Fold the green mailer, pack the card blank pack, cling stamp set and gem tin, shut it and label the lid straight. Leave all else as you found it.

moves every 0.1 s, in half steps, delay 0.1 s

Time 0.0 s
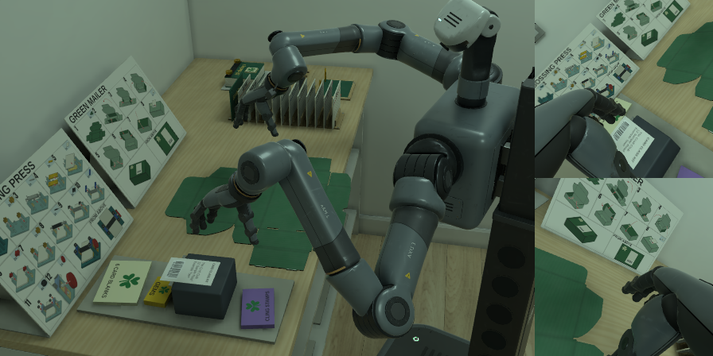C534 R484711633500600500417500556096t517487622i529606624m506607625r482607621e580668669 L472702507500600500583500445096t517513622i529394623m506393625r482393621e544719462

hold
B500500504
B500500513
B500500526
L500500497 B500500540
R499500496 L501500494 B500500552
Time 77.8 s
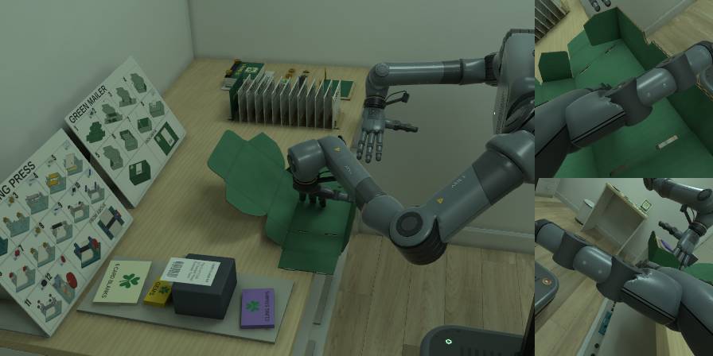C534 R575759662494598479474478406096t625518541i533643596m506653601r478644597e664699677 L518749571494595470485470406096t625482541i533359599m506342595r477350590e563697489

R509594495496502501500 Li500499498m500507509r501505506
R467568507 Li501495493r500504505
R435524515 Lm500507510
R444480511
R474450503 Li501495493m500508511r500502503
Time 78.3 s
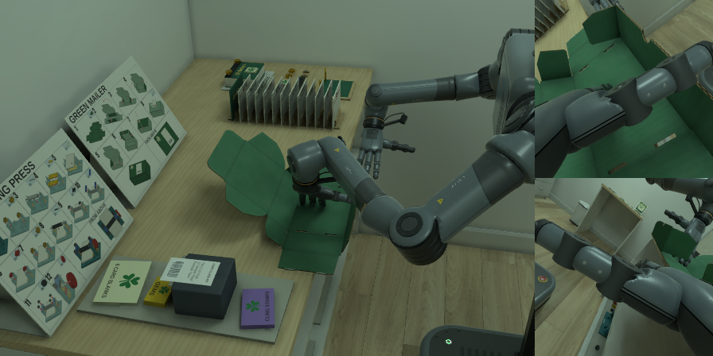C534 R569771663493597476473476407096t625518541i533643596m506653601r478644597e657705673 L518749570494595470485469406096t625482541i534356595m506340592r478354595e563697489

R484436503502498499500 Li501495493m500511515r500504505
R475432505504496499500 Li501496493m500512516r501506507
R460430502510496497500r500500501 Li500501500
R452428499519498495500r500499502 Li500503504m500512516
R450424493525502492500r500500501 Lm500512516r501504504
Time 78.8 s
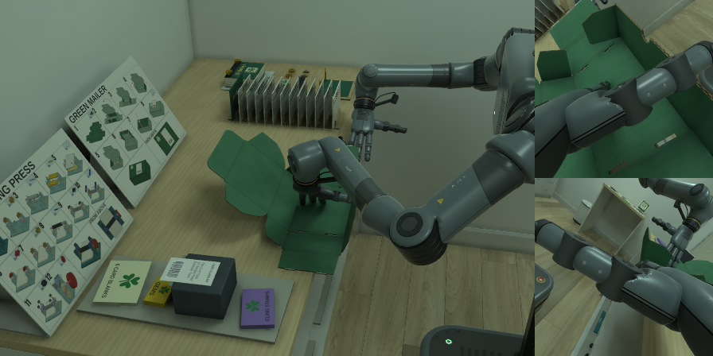C534 R563753663495598483475482405096t625518541i533643596m506652602r478644597e653700677 L518749571494595470485469406096t625482541i534354592m506340592r478355597e563697489

R450422487531504490500m500502498r500500499
R447420477532504492500m500503497 Li501496494m500512516r500503503
R443418467530502493500m500503496 Lr500503503
R444422458528500493500m500503495 Li501495493
R446430451525500492500m500505493 Li500499498
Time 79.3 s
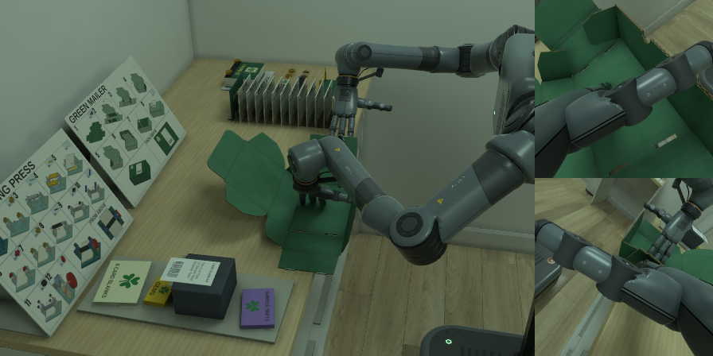C534 R548730658504599513473514405096t625518541i533643596m506652603r478644597e636690682 L518749571494595470485469406096t625482541i534353591m506341593r478356597e563697489

R453440443519500495500m500505493 Li500501502m500511514
R461450441515500496500m500505493 Li499505506r500502502
R475472461509500498500m500505492 Li499504505m500510513r500501502
R488490486
R497502500500500500500 Li500501502m500509513
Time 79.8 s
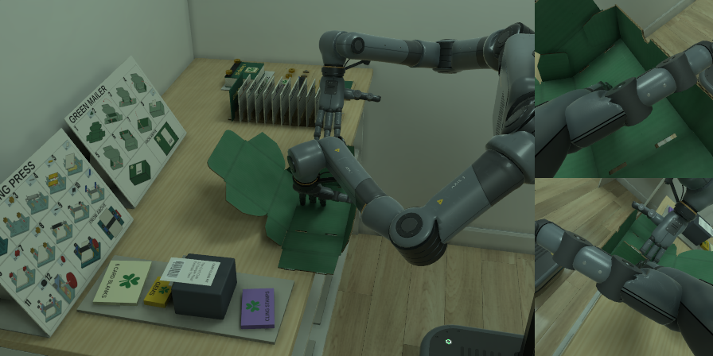C534 R541719647507596525473526407096t625518541i533643596m506656598r478644597e623687680 L518749571494595470485470406096t625482541i533356595m506341593r478356597e563697489

Rm500505492 Li500502503
Ri499496505m500503496r501495506 Li500503503m500510513
Ri499495507m500495507r502486513 Li500502502m500513516r500501500
Ri499495506r502486512 Li500501501r500498497
Ri499495506r502485511 Li500503502r500498497
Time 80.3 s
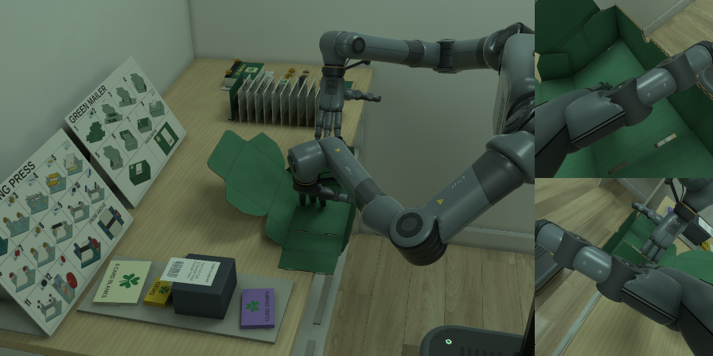C534 R541719647507596525473526407096t625518541i533638602m506653602r479632608e623687680 L518749570494595470485469406096t625482541i533356595m506340592r478355596e563697489

Ri499493507r502484510 Li500503503m500513516r500501500
Ri499493506m500499501r502483509 Li499504504r500503502
Ri499491508m500498502r502484507 Li499504505m500513516r501504505
Ri499491507m500498502r501488504 Li499505506r501505506
Ri499493505m500498502r501492502 Li499505507r501505507
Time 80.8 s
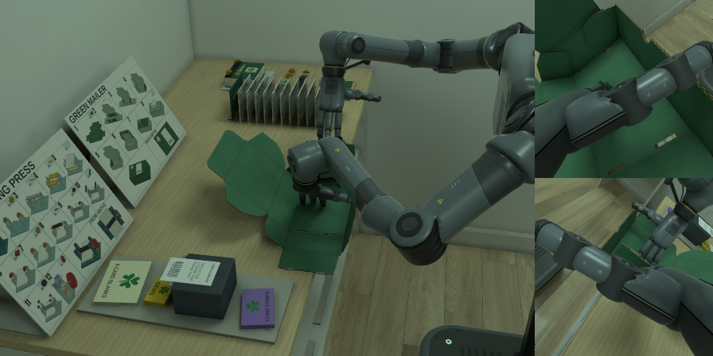C534 R541719647507597525473526407096t625518541i531628611m506649606r482610620e623687680 L518749571494595470485469406096t625482541i533357596m506340592r478356596e563697489

Ri499491506m500498502 Lr501505507
Ri499490506m500498502r500499500 Lm500513515
Ri499491505m500498501 Li500502502m500513515r500504504
Ri499491505m500498502 Li501496494m500513515r500500499
Rm500498502 Lm500513515r499495493
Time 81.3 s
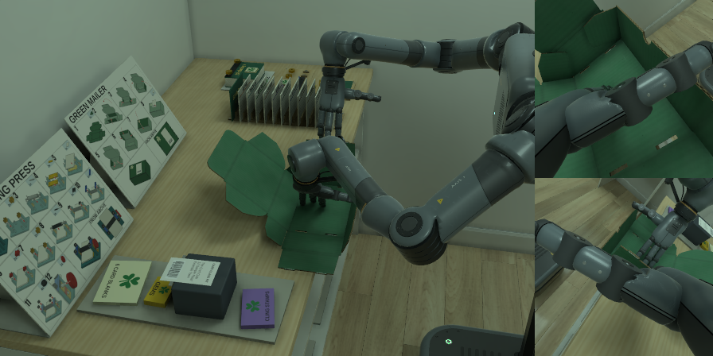C534 R541719647507597525473526407095t625518541i530614620m506645610r482605621e623687680 L518749571494595470485470406096t625482541i533359599m506342594r478358600e563697489

R496498498m500498502 Lr499495493
R502474496491500502500m500498502 Li501495493m500513515r499495493
R509450492483500504500m500498501 Li501495493m500513515r499495493
R503460469478504505500m500498501 Li501495493r499495493
R492486444480506504500m500498501 Li501495493m500513516r499495493
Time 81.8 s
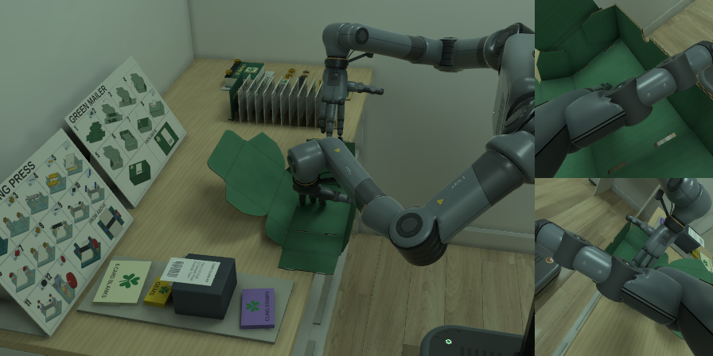C534 R542711644504599515472516405089t625518541i529607623m506641613r482605621e625687681 L518749570494595470485469406096t625482541i534354592m506340591r478353594e563697489

R490504454488506502500 Li500497496m500513516r499495493
R492504481496502501500 Li500502503r500497496
Li499504506m500512516r500502503
R497502503 Li499505506m500512516r501504506
Li500503503r501505507
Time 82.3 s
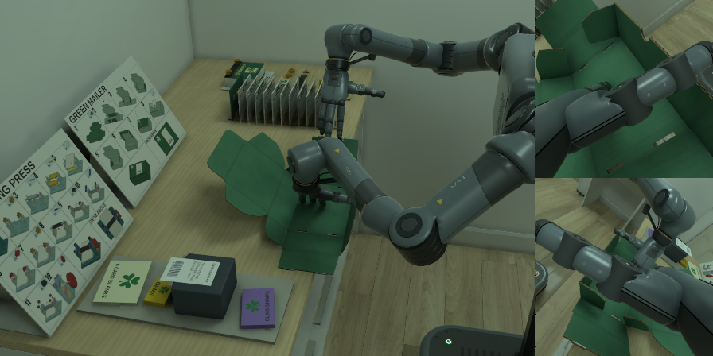C534 R541711637503599510469510405088t625518541i529607623m506639614r482605621e624689680 L518750570494595469485469406096t625482541i534354592m506339589r478351591e563697489

Li500503503r500503504
R496504501 Li499507508r500501502
R497504503 Li499509510m500512516
Li499510511r500500499
Li499509510m500513516r500497495
Lm500513516r499495493
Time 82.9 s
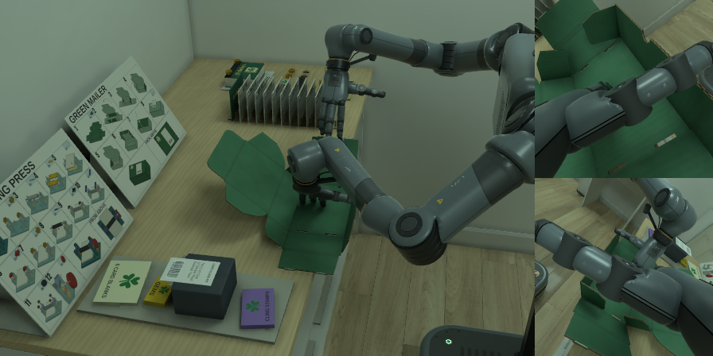C534 R542711638503599510469510405088t625518541i529607623m506639614r482605621e625689680 L518749571494595470485469406096t625482541i533357596m506340592r478354595e563697489

hold
Rm500493504 Li499506507m500513515r500498497
Rm500485509 Li499505505r500503504
Rm500485508 Li500503503
Rm500487506 Li501495493m500513515
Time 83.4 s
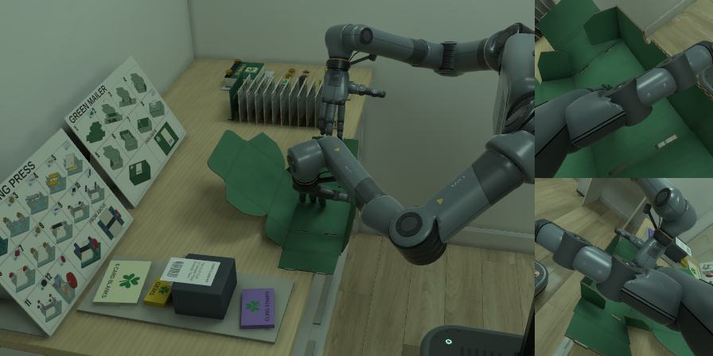C534 R542711638503599510469510405085t625518541i529607623m506632619r482605621e625689680 L518749571494595470485470406096t625482541i533358598m506341593r478352592e563697489

Rm500492503 Li501495493m500513515
Rm500493501 Li501495493r499496494
Rm500495500 Li501495493m500513515r499495493
Rm500495500 Lr499495493
Rm500494500 Li501495493m500513515r499496493
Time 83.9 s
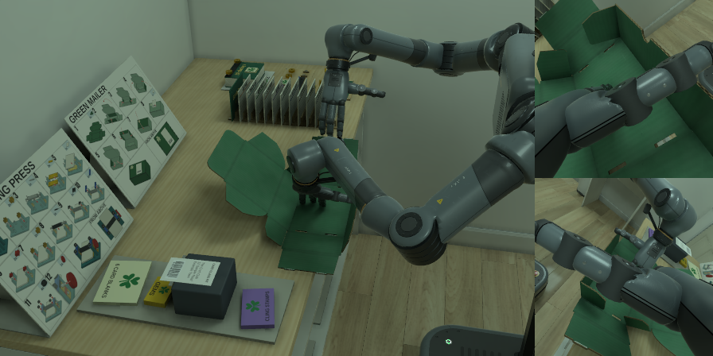C534 R542711637503599510469510405076t625518541i529607623m506615625r482605621e625689680 L518749570494595470485469406096t625482541i534355594m506340591r478351592e563697489

Rm500494500 Li501496493m500513516r500502502
Rm500495500 Li500497495m500512515r500503505
Rm500497500 Li500502502m500511515
Li500502503r500499499
R495506494497502500500 L502518490486498499500i500502503
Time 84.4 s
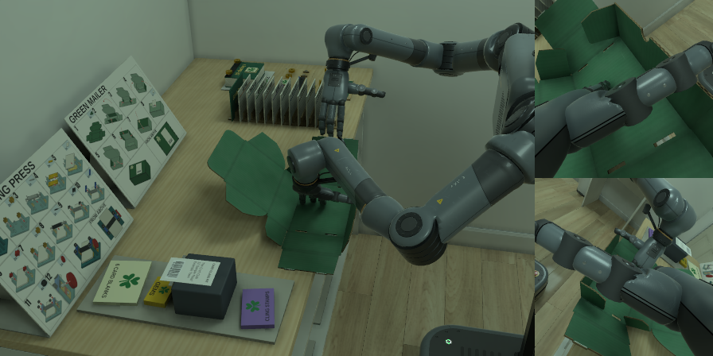C534 R542711637503599510469510405073t625518541i529607623m506608625r482605621e625689680 L518750570494595469485469406096t625482541i534353591m506339589r478352592e563697489

R490512479494502499500 L504508489493498498500i500499499m500512516
R490516466491502502500 L499490474496500498500i500498497m500512516r500501502
R491516461493504504500 L492466447494506499500i500499499m500513516r500502503
R492516460493504504500 L487448428493508498500i500502502m500514515r500503503
R494516461491504502500 L487438425494510499500i500502503m500507507r500503503
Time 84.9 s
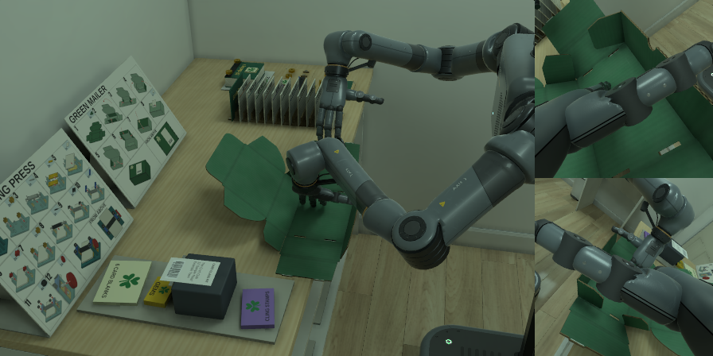C534 R539714632502600505467505406073t625518541i529607623m506607625r482605621e624692678 L517746565494595471484470406096t625482541i534353591m506349603r478352593e564695484

R495520465490502503500 L487446422499508498500i500503504m500497497r500502502
R495528473490502503500 L486466415502502499500m500492492
R496534477493502504500 L486486408505498496500
R495538478493500504500 L486496402507494496500i500501501
R495538478493500504500 L486500399509492498500m500499498
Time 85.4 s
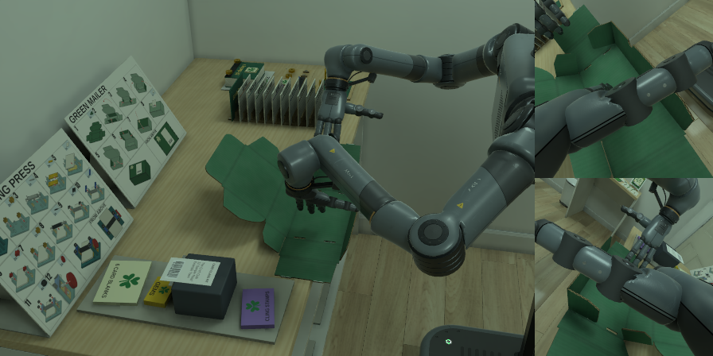C534 R538721623500600497465497406073t625518541i529607623m506607625r482605621e625697675 L514735543494596472479471407096t625482541i533357596m506349603r478355597e568688470

R498538478493502504500 L486500402507494499500m500499499
R498538478493502504500 L478506414506494498500
R496536480493500504500 L458516441504492499500
R496538480491500502500 L438526466502490499500
R493538480491502502500 L425530485500490500500
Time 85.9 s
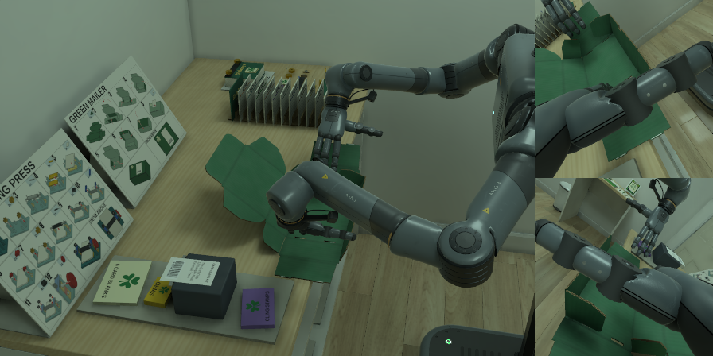C534 R536732616496599489465489407073t625518541i529607623m506607625r482605621e627703671 L506737519497598479486479403096t625482541i533357597m506347601r478356597e574685462

R496544483493502504500 L428528498498490501500
R499554490494500502500 L444516505497490503500
R502560496494500502500 L456506510496492501500
R502564499 L462502514498494501500
R501558502497500503500 L463504515498494501500
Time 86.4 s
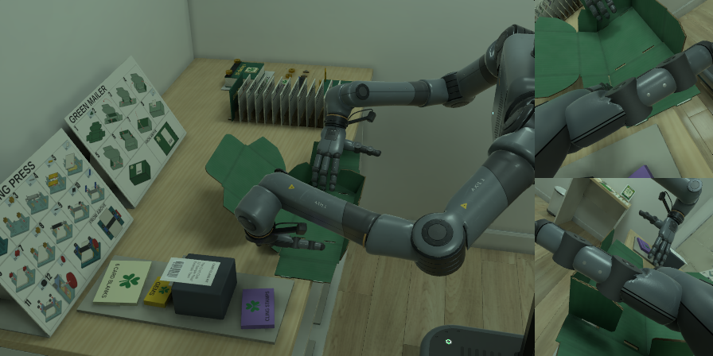C534 R536744613495598483464482408073t625518541i529607623m506607625r482605621e629708667 L491742519500597477493477403096t625482541i533357597m506347601r478356597e567686471

R502542506 L464508517
R503528510 L465512521
R503524513 L466516525501504502500
R503526513m500496501 L475518523503504500500
Ri500502499m500490503 L486512514
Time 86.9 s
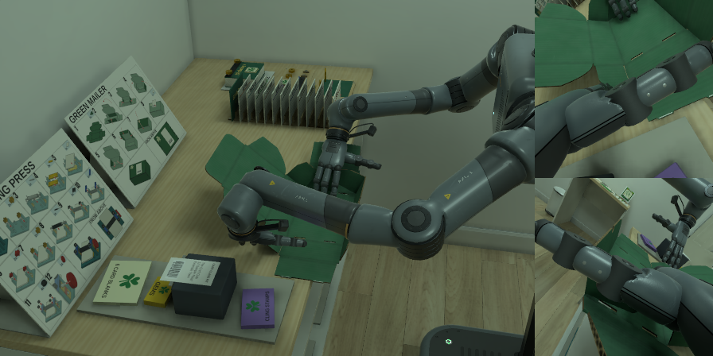C534 R536753614492598481465479409075t625518541i529608623m506612623r482605621e632710666 L482744524500597477495477403096t625482541i533357597m506347601r478356597e560686482

Rm500486504r500499500 L494506505i500500499
R501518504m500485504r500498500 Li500499497
Ri500502499m500484504r500497500
Ri500504498m500483503r500498500 Li500499499
Ri501506497m500482503r500500501 Li500500501
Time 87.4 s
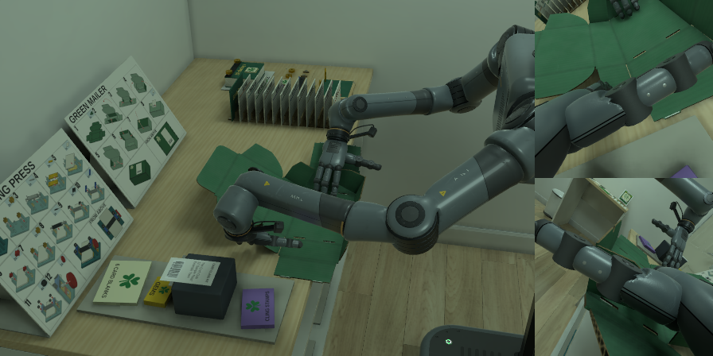C534 R536753614491597479465477409076t625518541i529609622m506613623r482604621e632711665 L480746526500598478494478403096t625482541i533357595m506347601r478356597e558686485

Ri501507497r500501501 L493502501
Ri501507497r500502501
Ri500501500r500502500 Li500501501
Ri500496502r500502499 Li500501501
Ri499494503r500502498 Li500501502
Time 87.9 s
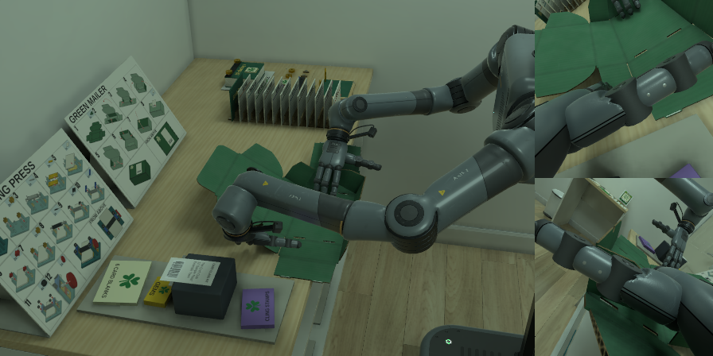C534 R536753614491597479465477409078t625518541i530614620m506612623r482605622e632711665 L480746526500598478494478403096t625482541i533357596m506347601r478356597e558686485

Rr500502497 Li500501503
R498504504505500496500r500499499
R497490500502500499500m500482503r500498501
R497486487503502497500m500482502 Li500497495
R498490470506504495500m500488501 L500502500i501495493
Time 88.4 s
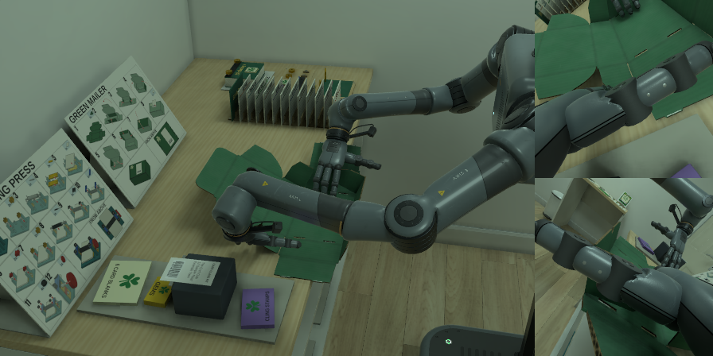C534 R536752614490597478465476409070t625518541i529609622m506600625r482605620e632711665 L480746526500598478494478403096t625482541i533359599m506347601r478356597e558686485

R498492460506504495500m500500501
R499496459506504495500m500513500 Li501495493
R499506474m500518498
R502516496m500511498 Li500498497
R505522512m500503499 Li500500499
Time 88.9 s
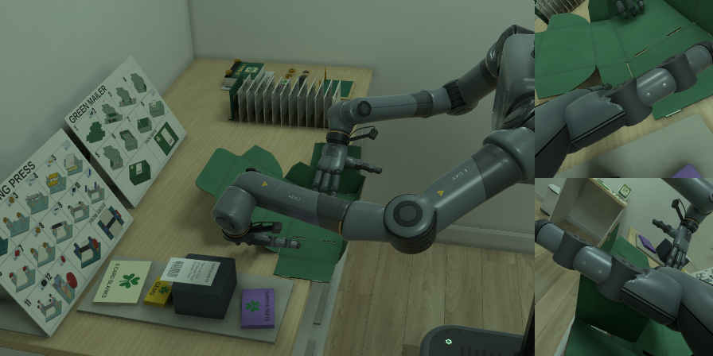C534 R535752606493598482462481410074t625518541i529609622m506608625r482604621e630711663 L479746526500598478494478403096t625482541i534354593m506347601r478356597e558686485

R504526515m500498500 Li500499498
R503524510m500491502 Li501495493
Rm500483503 Li501495494
Ri500497501r500498501 Li500499498
Ri500496501 Li499504505
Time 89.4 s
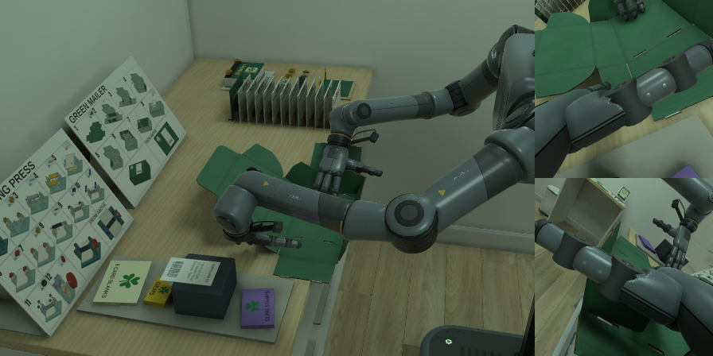C534 R536754607491598480462478410077t625518541i530610622m506614622r482605621e631712663 L480746526500598478494478403096t625482541i534352590m506347601r478356597e558686485

Ri500496501r500498501 Li499505506
R503518510r500498501
R503518516i499493503 Li500503504
R504518523 Li500503505
R506518532r500498500 Li499504505
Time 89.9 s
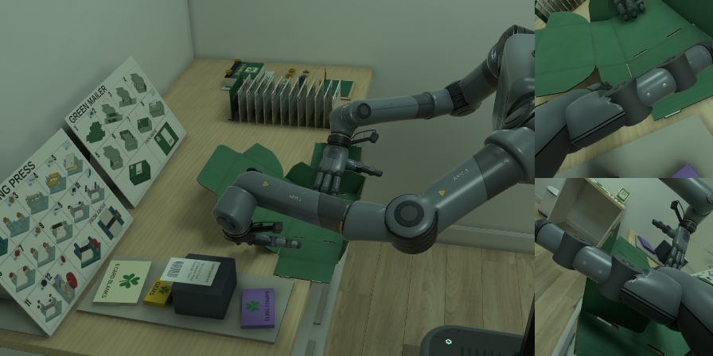C534 R535754607491597479463477410076t625518541i529609622m506613622r482605621e631712663 L480746526500598478494478403096t625482541i533357595m506347601r478356597e558686485

R505518537i499493503m500485503 Li500504504
R506520539i499495502r500498499 Li500500499
R505520540i500498501r500499499 Li500497497
R505518537i500499500r500501499 Li500497497
R504518530i500501500r500502500 Li500498498
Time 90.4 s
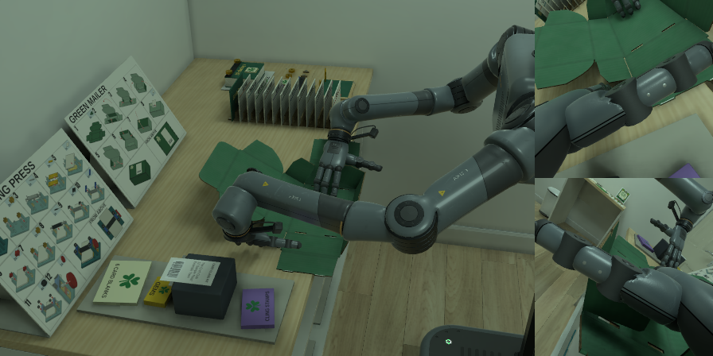C534 R536753615491597479463477410075t625518541i529608623m506612623r482603620e634710666 L480746525500598478494478403096t625482541i533358598m506347601r478356597e558686485

R504518523
R504520517i500503499
hold
R503518510i500502499r500499501
Ri500500499
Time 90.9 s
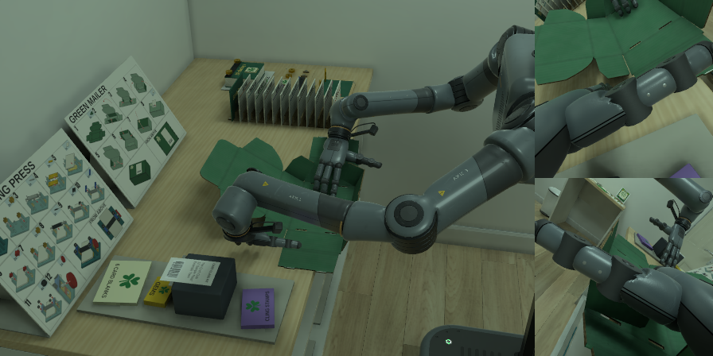C534 R537754618491597479463477410077t625518541i530611622m506614622r482605621e634710667 L480746526500598478494478403096t625482541i533357597m506347601r478356597e558686485

Ri500499500r500498502 L497502503501502502500
Ri500501499r500497501 L497512513508502506500
Ri500504498r500496501 L498524525515502511500
Ri501506497 L497532534520504515500
Ri501507496r500495500 L497532537520504515500
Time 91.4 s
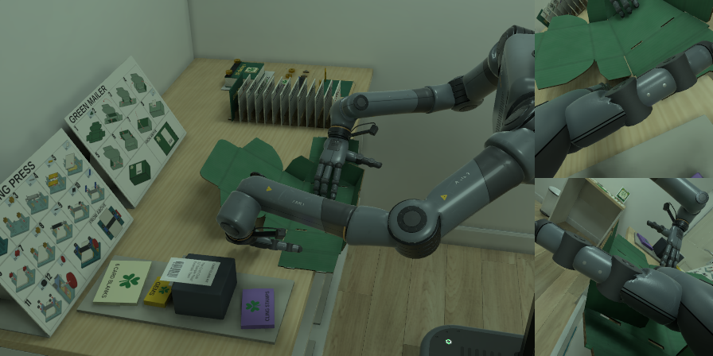C534 R537753618491597479463477410077t625518541i530610622m506613622r482605621e634710667 L479750530492599488494487401096t625482541i533357597m506347601r478356597e560690484

Ri501507496 L503522544512508511500
Ri500502499r500496499 L512506555501512504500
Ri500498501r500497500 L520488543489514499500
Ri500497501r500498501 L528474524479512494500i500500499e487480500
Ri500498501r500500502 L533460509475510489500i500499498
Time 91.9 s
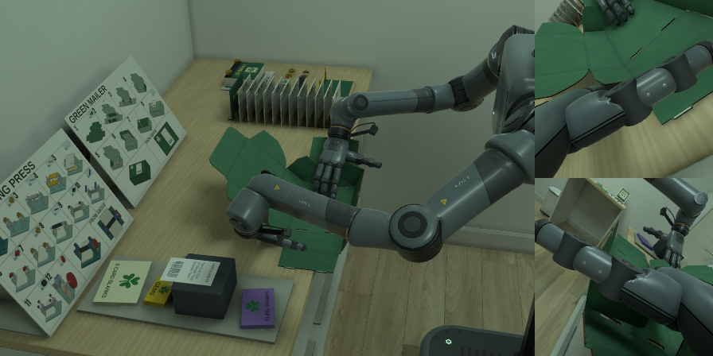C534 R537754618491597479463477410077t625518541i529610622m506613622r482603620e634710667 L483750540488598486485485402096t625482541i533358597m506347601r478356597e561691486

Ri500498501 L538450508479508484500
Ri500498501r500500502 L525464505487504487500i500498497
Rr500501501 L508486504
R501518507508500494500r500501500 L501500502499500498500i500499499
Rr500501499 Li500501502
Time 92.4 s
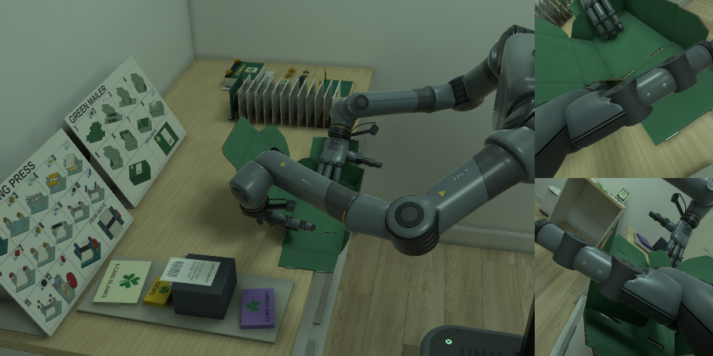C534 R537753618491597479463477410076t625518541i529609622m506613623r482604622e634710667 L489742540494597476480476405096t625482541i533357595m506347601r478356597e559687485

Ri500499500r500501498 Li499504506
Rr500503497 Li499505506
Ri500502499r500502497 Li500503504
Ri501506497r500500499 Li500499499
Ri501508497r500498501 Li501495494
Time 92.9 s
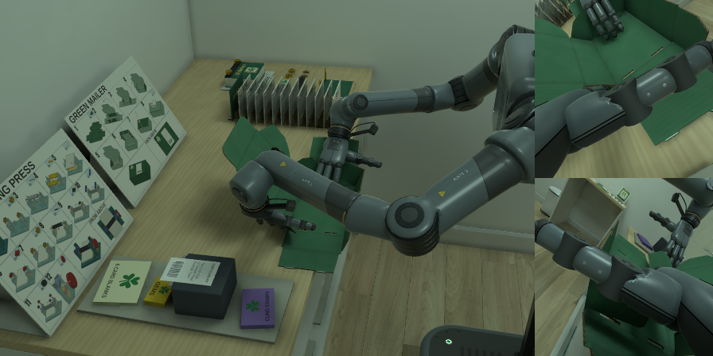C534 R537753618491597479463477410076t625518541i529609622m506612622r482606619e634710667 L489742540495597476480476405096t625482541i533360601m506347601r478356597e559687485

Ri501507496r500498502 Li501495494
Ri500503498
Ri500497501 Li501495494
Ri499493503 Li501495493
Ri499493503 Li501495493
